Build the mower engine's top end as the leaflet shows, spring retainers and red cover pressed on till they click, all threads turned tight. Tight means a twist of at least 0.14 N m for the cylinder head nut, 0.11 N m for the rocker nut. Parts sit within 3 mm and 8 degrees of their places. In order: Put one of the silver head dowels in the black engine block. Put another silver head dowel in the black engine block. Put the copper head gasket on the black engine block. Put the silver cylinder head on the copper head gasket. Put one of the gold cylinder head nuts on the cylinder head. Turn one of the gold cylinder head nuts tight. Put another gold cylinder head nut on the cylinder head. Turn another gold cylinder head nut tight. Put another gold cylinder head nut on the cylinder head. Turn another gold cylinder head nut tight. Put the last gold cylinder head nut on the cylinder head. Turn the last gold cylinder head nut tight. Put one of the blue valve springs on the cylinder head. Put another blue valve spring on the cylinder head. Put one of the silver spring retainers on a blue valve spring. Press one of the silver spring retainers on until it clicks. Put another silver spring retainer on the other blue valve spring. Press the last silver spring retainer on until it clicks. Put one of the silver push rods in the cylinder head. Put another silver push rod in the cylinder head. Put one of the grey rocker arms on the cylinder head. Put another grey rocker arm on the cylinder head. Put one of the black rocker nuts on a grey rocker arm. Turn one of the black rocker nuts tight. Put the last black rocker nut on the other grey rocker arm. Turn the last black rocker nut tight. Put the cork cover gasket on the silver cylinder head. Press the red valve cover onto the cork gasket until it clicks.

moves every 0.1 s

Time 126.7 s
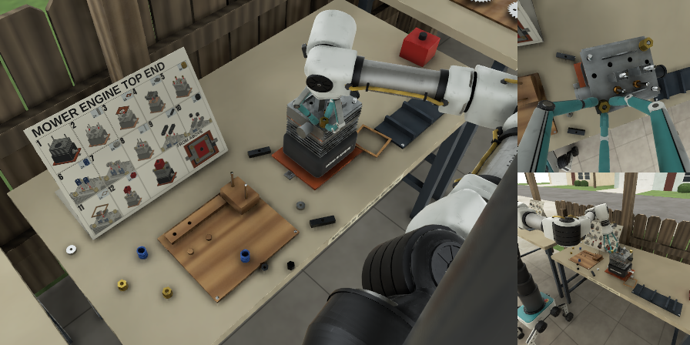C552 R536710447507597524600493496022t500482698i516509699m486509698e607640379

R500495498502500499500t500498501m497501501
R499492497504500499500m497501501
R499492497504500499500t500498501i501501501
Rm498500501
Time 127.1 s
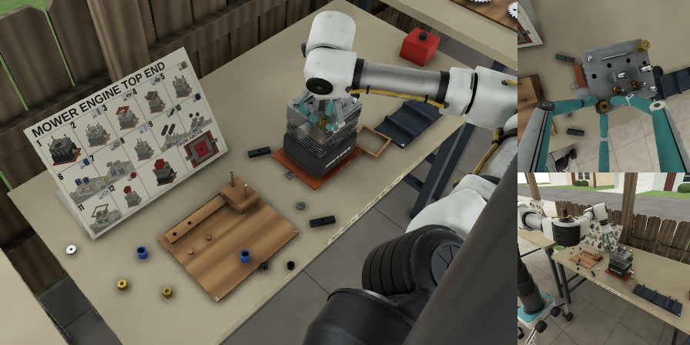C552 R536709447508596527600493496028t500480699i518510699m483510699e608640379

hold
hold
hold
R501499499499478493500e500504499
R501499499497456487500
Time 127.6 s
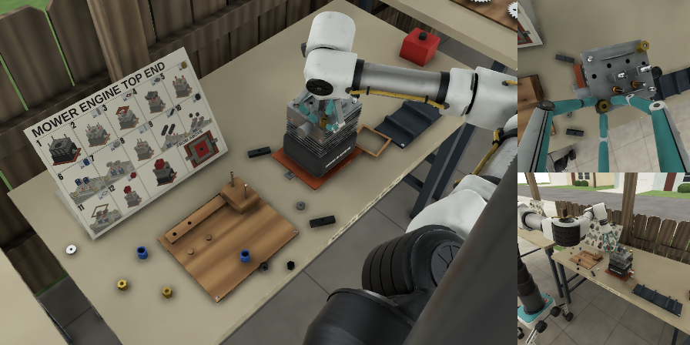C552 R536709447508596528600491499029t500480699i518511700m482510700e608640379

R500499499495438482500
R500498498494431480500
R500498498493428479500
R500498498493427479500e500499500
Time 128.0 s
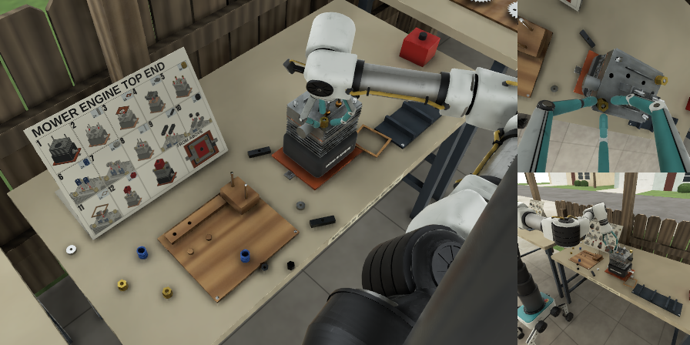C552 R536709447509596528574475562029t500480699i518511700m482510700e608640379

R500499499493426479500
R500499499493426479500
R500499498493426478500
R500498498494426478500e500501499
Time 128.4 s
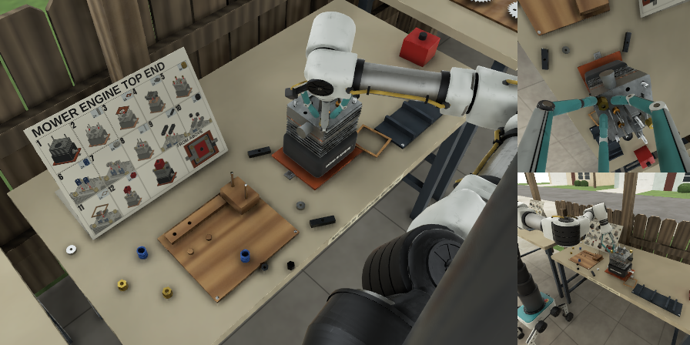C552 R536709447508596528501472596029t500480699i518511700m482510700e608639379

R500498498494426479500
R500498499493426479500
R500498499493426479500
R500499498493426478500
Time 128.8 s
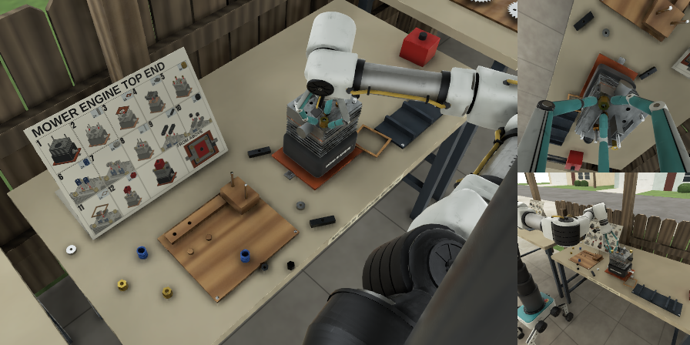C552 R536709447508596528428487568029t500480699i518511700m482510700e608639379

R499499498494426478500e499501500
R500499498494426478500
R500498499493426479500
R500498498493426479500
